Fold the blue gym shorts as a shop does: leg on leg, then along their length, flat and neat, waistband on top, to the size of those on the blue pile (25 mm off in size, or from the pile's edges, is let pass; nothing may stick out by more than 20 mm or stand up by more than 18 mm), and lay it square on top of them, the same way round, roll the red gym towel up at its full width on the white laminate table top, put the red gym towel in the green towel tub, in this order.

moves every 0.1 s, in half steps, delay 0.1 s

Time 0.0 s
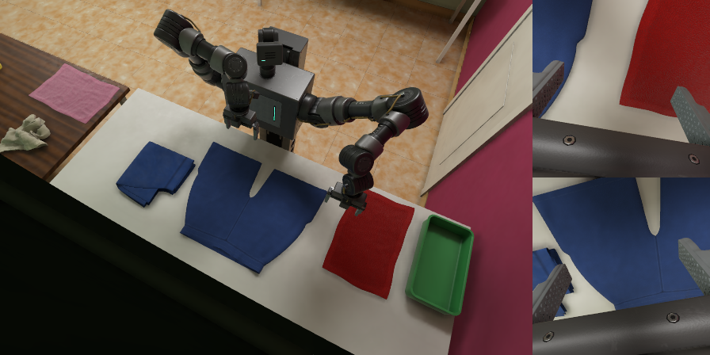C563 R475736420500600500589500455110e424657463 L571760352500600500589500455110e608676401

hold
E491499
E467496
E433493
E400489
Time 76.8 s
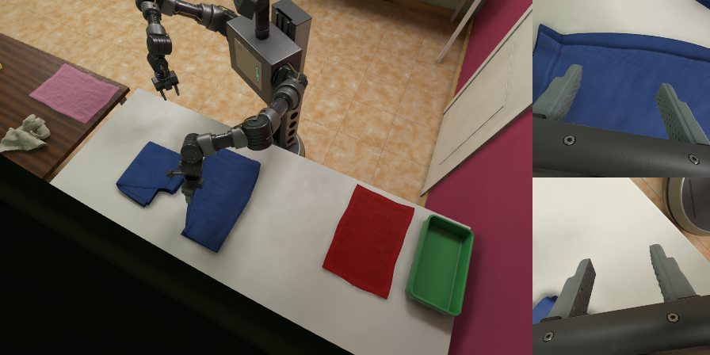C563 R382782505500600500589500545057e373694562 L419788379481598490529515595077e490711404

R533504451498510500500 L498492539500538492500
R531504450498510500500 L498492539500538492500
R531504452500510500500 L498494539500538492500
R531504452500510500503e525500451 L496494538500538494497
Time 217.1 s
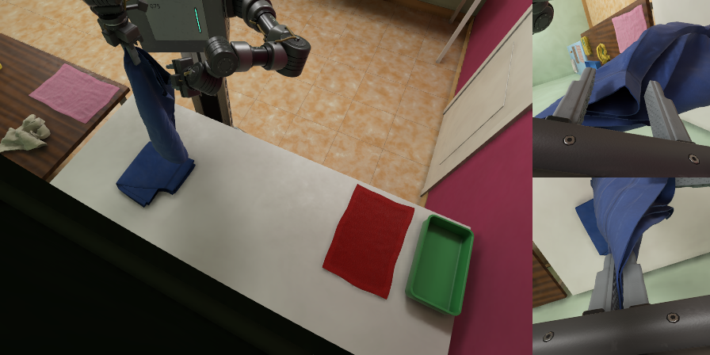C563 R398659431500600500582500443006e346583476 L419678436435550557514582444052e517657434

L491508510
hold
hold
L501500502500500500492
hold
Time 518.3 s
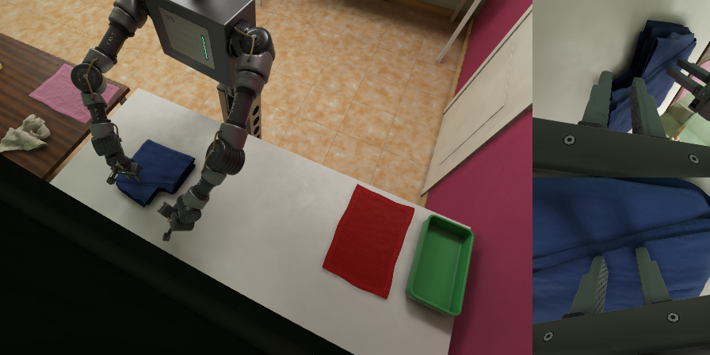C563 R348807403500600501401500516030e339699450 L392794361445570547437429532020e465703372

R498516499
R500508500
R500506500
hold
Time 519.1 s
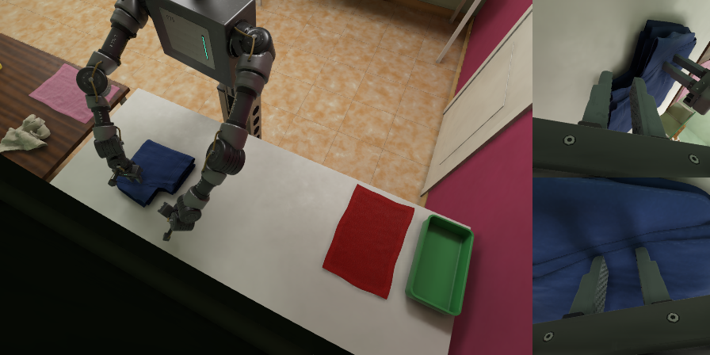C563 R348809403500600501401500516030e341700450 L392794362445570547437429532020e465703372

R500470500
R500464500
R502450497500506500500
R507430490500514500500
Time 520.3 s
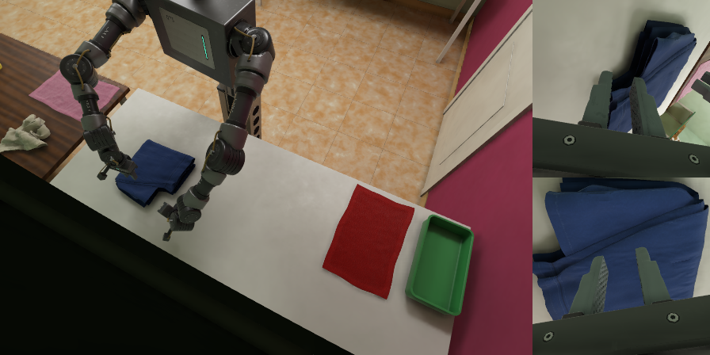C563 R350788398500600500405500532030e336686448 L392794362445570547437429532020e465703372

hold
hold
R503500499
hold
hold
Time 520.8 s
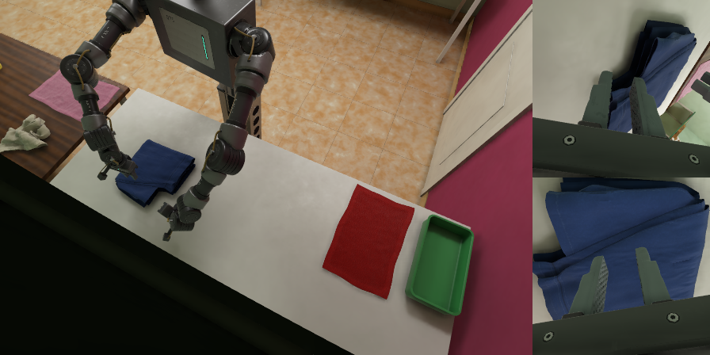C563 R351788398500600500405500532030e336687448 L392794361445570547437429532020e465703372

hold
R507502483496502502500
R515508467489502505500
R524512454485502507500
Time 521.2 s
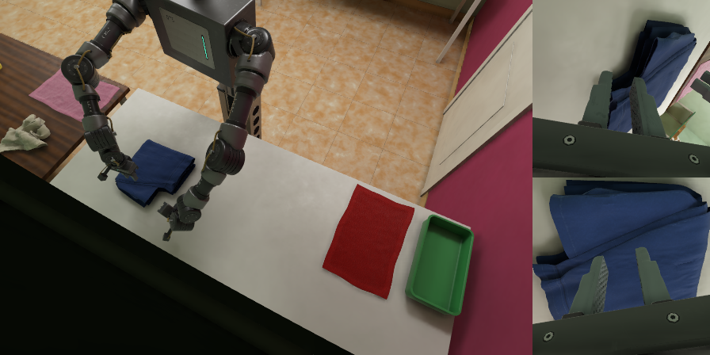C563 R352789395499600497405500533030e338687447 L392794362445570547437429532020e465703372

R527514450483504508500
R526514452483504508500
R523512460485504507500
R512506475
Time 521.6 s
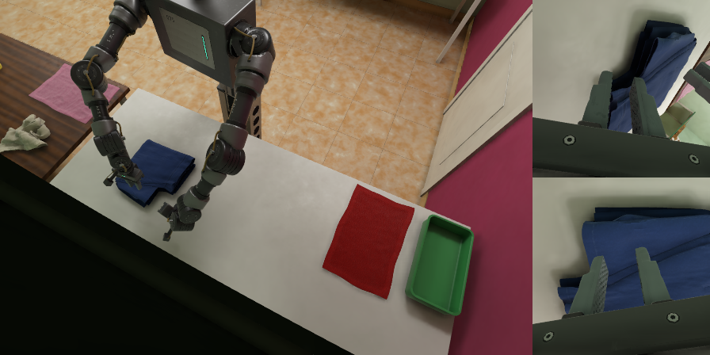C563 R357792386494599487406499535030e343690445 L392794361445570547437429532020e465703372

R504502491496500502500
hold
hold
hold
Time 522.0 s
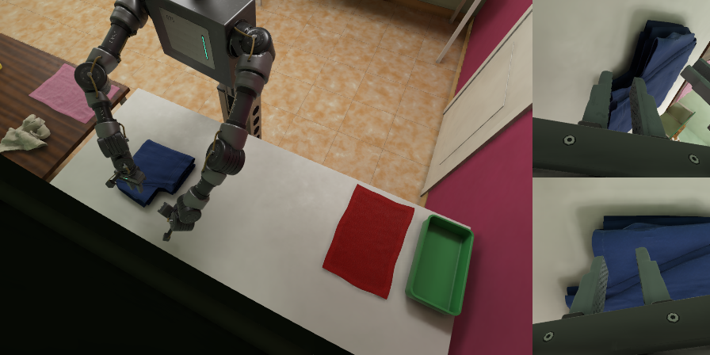C563 R358792384492599485406498535030e346691444 L392794361445570547437429532020e465703372

hold
R478496514505502496500 L490504508498496503503
R454492529509506494500 L477510516496494509507
R438488538512508493500 L470514523497492512500
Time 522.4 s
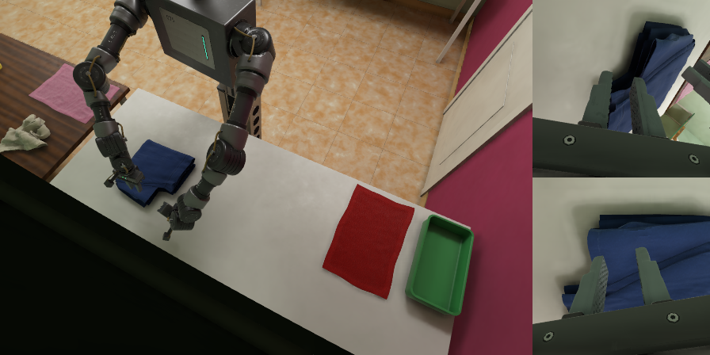C563 R353791386494599488407499537030e343690445 L390795363443569545438428531027e466704372

R440490539512506493500 L467514523497490512503
R441490537512506493500 L468512522495490511500
R443490534512506493500 L471514521495490511500
R454494529509506497500 L468514522497488512500
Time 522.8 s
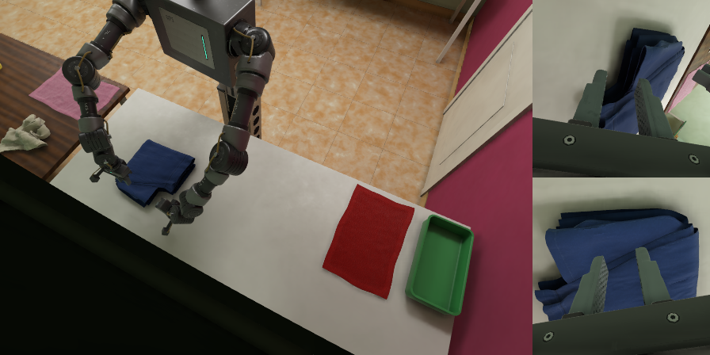C563 R341789394498600496409500541030e335688449 L383798367434565538442424530030e468708374

R467502523507506497500 L463516523497486512504
R472506520504506498500 L458516522495486514500
R476506517504504498500 L458516522495486514500
R486502510 L459516521495486514500
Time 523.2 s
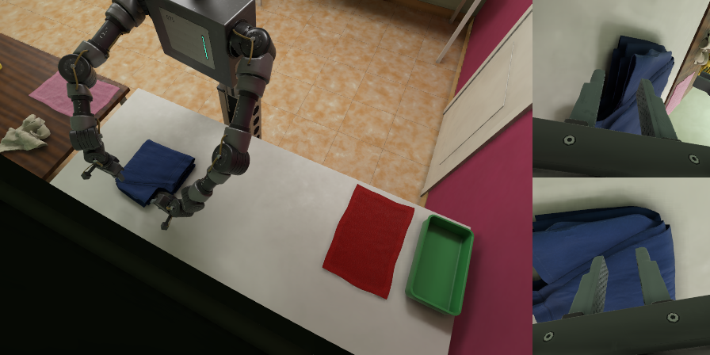C563 R335790398500600500410500544030e332689451 L375801372425559530447420526034e468715377

R495500504 L461516522495488514500
L466514518
L470512516498496503503
L472508512
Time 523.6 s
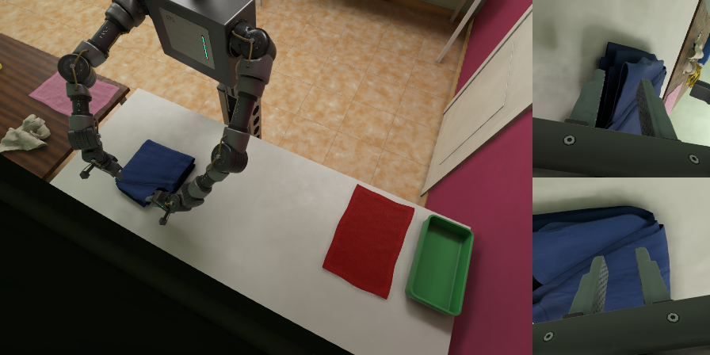C563 R334790399500600500410500544030e332689451 L369804375421555525450417525034e466720381

L475510515500500500500
L484506509
hold
L501500498
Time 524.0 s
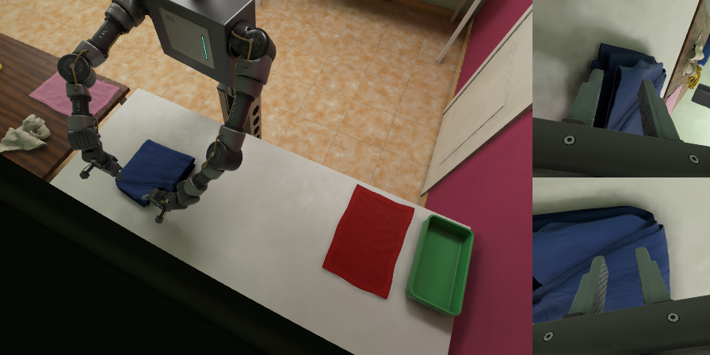C563 R334790399500600500410500544030e332689451 L364806377420555524450417525037e462722385

hold
hold
hold
hold
L495500504
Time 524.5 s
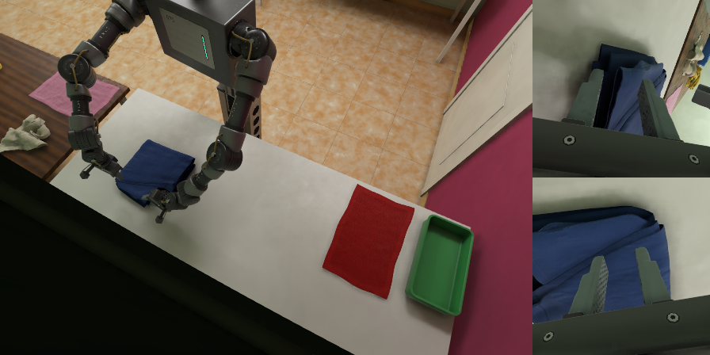C563 R334790399500600500410500544030e332689451 L365806377420555524450417525037e462722385

L491498506
L487498508
L485498507
L485500507
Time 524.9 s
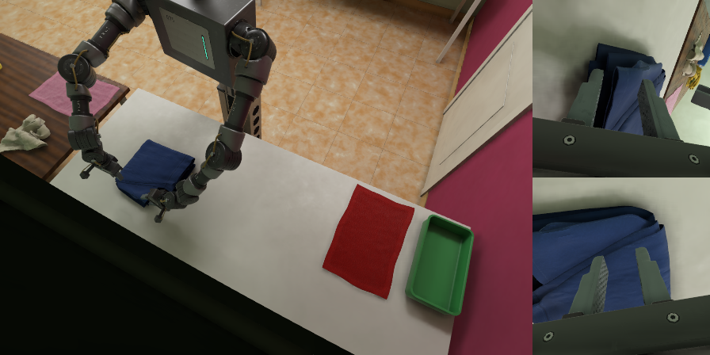C563 R334790399500600500410500544030e332689451 L363806378420555524450417525037e460723386

L488500507
L488498507
L489496505
L489494505
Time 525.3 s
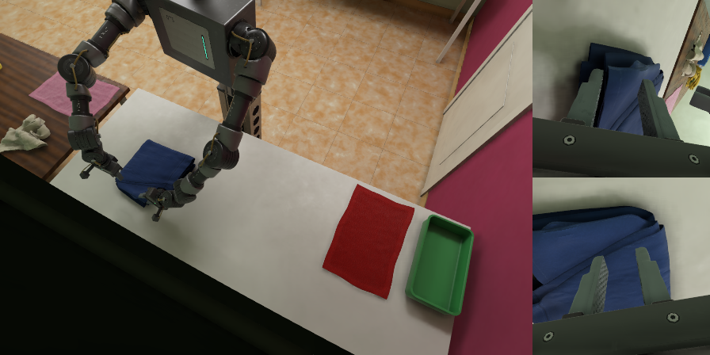C563 R334790399500600500410500544030e332689451 L360805380420555524450417525037e458723387

L491492506
L491490506
L495490504
L498490503
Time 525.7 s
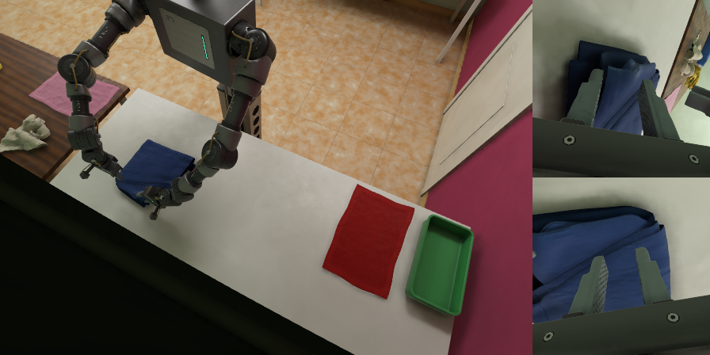C563 R334790399500600500410500544030e332689451 L358804381420555524450417525037e457722386

L499490504
L498492503
hold
hold
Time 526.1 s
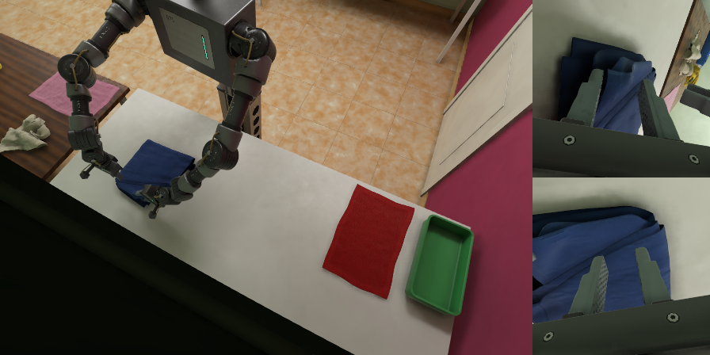C563 R334790399500600500410500544030e332689451 L358802381420555524450417525037e458721385

hold
L503498499
L507498497
L509498494
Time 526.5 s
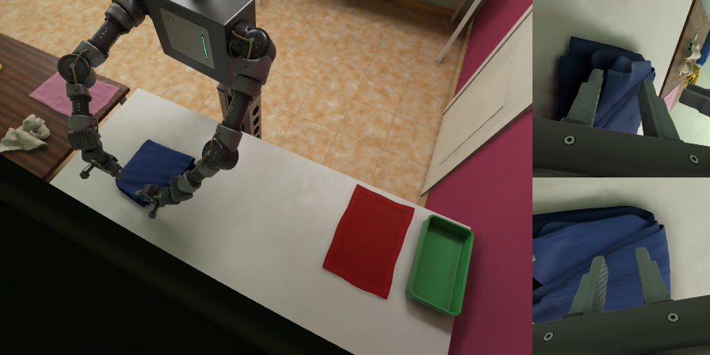C563 R334790399500600500410500544030e332689451 L358802381420555524450417525037e458721385

L508498496
L506498495
L506500495
L509500494
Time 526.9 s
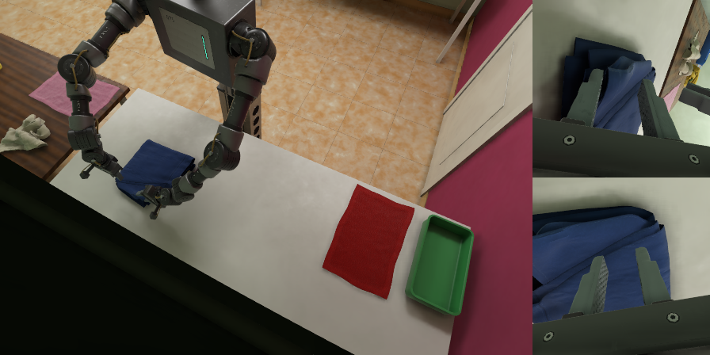C563 R334790399500600500410500544030e332689451 L360802380420555524450417525037e460720384

L509500494
L509500494
L509500494
L512500493
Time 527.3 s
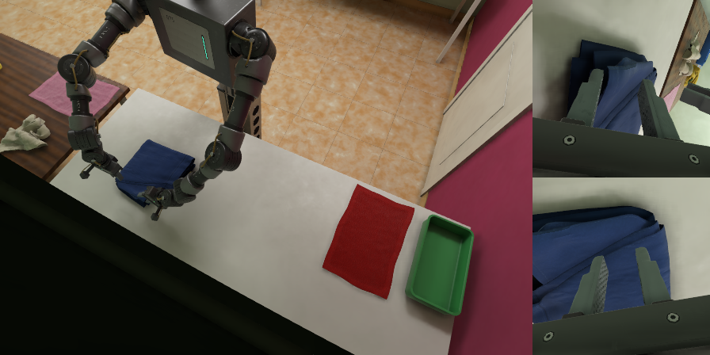C563 R334790399500600500410500544030e332689451 L362802379420555524450417525037e461720383

L516498491
L520498489
L522498489
L526498486
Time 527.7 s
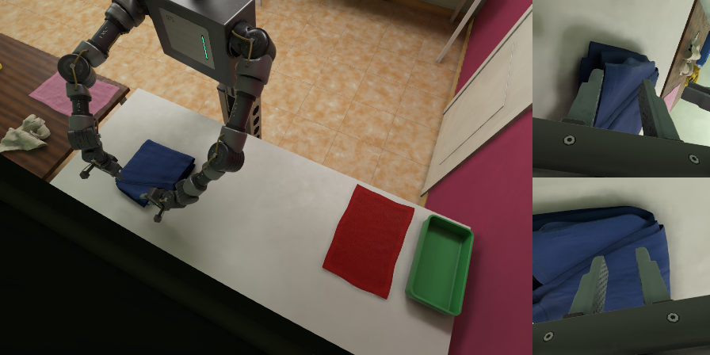C563 R334790399500600500410500544030e332689451 L365802377420555524450417525037e464720381

L531496483
L523496487
hold
hold
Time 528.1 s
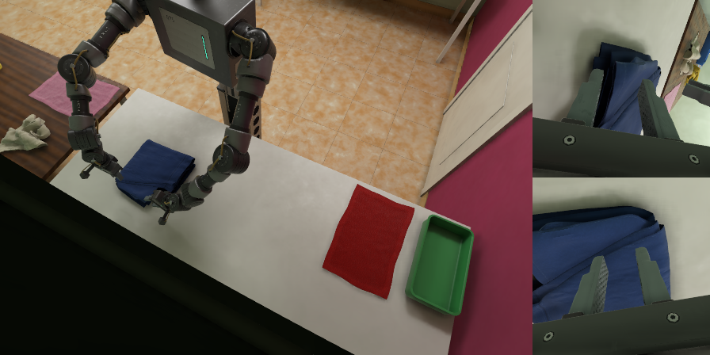C563 R334790399500600500410500544030e332689451 L370801374420555524450417525037e468719380

hold
R523506484496498502500 L513494495501502496500
R548512465489498505500 L531486487501506491500
R564516456487496505500 L546480478501508488500
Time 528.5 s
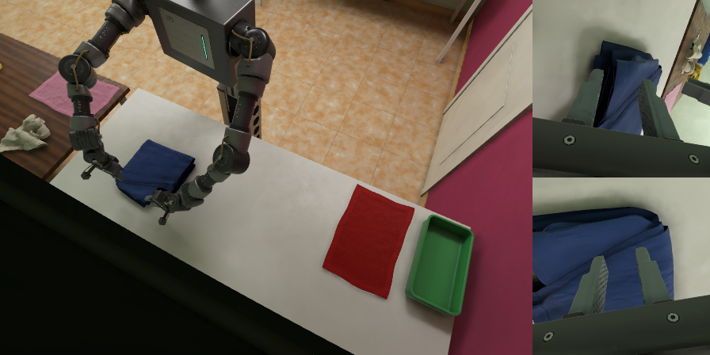C563 R338791396499600497410500543030e335690450 L372800373422557526448418526037e470716377

R562516455487496508500 L555478477501508488500
R553522461488494507500 L555476477502508487500e524452468
R544528467489494505500 L554476478502510487500e520450470
R538532473491496506500 L547480481501510488500
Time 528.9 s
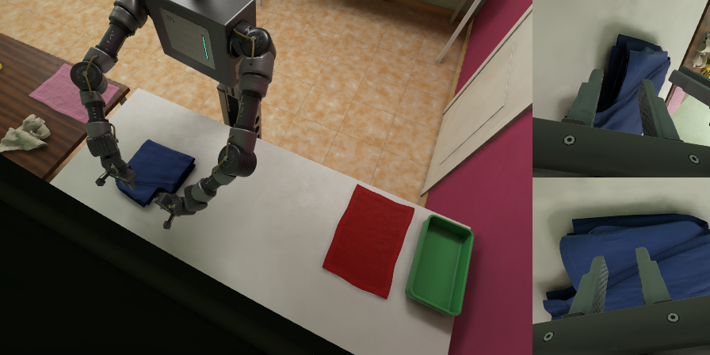C563 R350796387495599489408499540030e343694446 L383795368429564531443423529037e475707371

R538534473492496504500 L537484484501508491500
R530536477 L523490491502504494500
R518540484497498501500
R510532490
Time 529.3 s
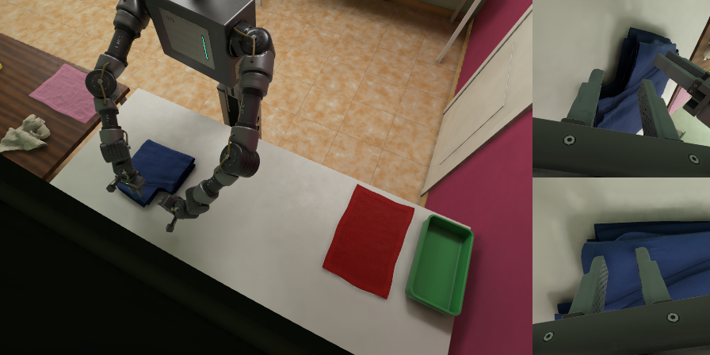C563 R355802383493599486408499538030e351699444 L389793366433567533440426530037e477703369

R505522493
R501518496
R503518495
R505516496
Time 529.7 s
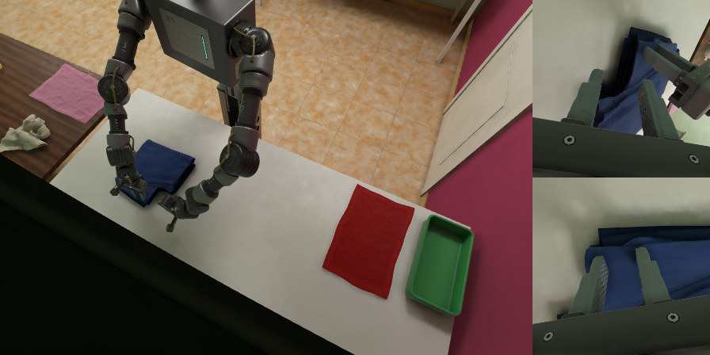C563 R356807382493599485408499538030e359704444 L388793366434567533440426530037e477703369

R507514497
R504510498
hold
hold
